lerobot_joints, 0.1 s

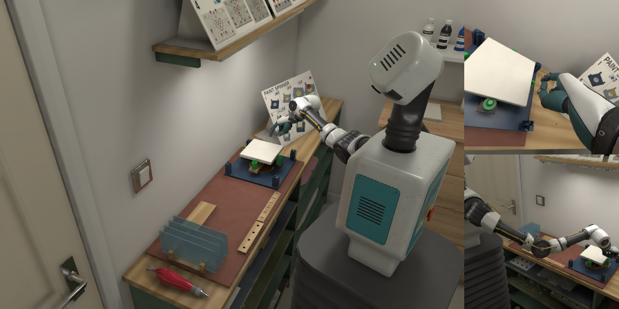R joints 44 32 56 34 -68 -19, 601 -505 134, 0 0 -100, 100 0 0, 0, tips 32 78 94, 29 109 121, 5 40 64, -10 38 59, -22 38 54. Torso joints 443. Base. Camera -187 728 970, 56 -63 -54, -75 -66 -1
{"j1.pos": 43.7, "j2.pos": 31.6, "j3.pos": 55.9, "j4.pos": 34.1, "j5.pos": -67.5, "j6.pos": -18.7, "grip.pos": 0, "thumb_x.pos": 32.3, "thumb_y.pos": 77.8, "thumb_z.pos": 94.5, "index_x.pos": 29.0, "index_y.pos": 109.5, "index_z.pos": 121.3, "middle_x.pos": 5.5, "middle_y.pos": 40.4, "middle_z.pos": 63.9, "ring_x.pos": -10.1, "ring_y.pos": 37.6, "ring_z.pos": 59.1, "little_x.pos": -22.0, "little_y.pos": 37.5, "little_z.pos": 54.4, "t1.pos": 443.0, "forward.pos": 0.0, "left.pos": 0.0, "turn_left.pos": 0.0}

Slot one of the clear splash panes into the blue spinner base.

{"j1.pos": 43.6, "j2.pos": 31.4, "j3.pos": 55.3, "j4.pos": 34.0, "j5.pos": -66.9, "j6.pos": -18.9, "grip.pos": 0, "thumb_x.pos": 33.1, "thumb_y.pos": 78.1, "thumb_z.pos": 94.8, "index_x.pos": 29.0, "index_y.pos": 109.6, "index_z.pos": 121.2, "middle_x.pos": 5.5, "middle_y.pos": 40.4, "middle_z.pos": 63.8, "ring_x.pos": -10.1, "ring_y.pos": 37.5, "ring_z.pos": 58.7, "little_x.pos": -21.9, "little_y.pos": 37.6, "little_z.pos": 55.3, "t1.pos": 443.0, "forward.pos": 0.0, "left.pos": -0.1, "turn_left.pos": 0.0}
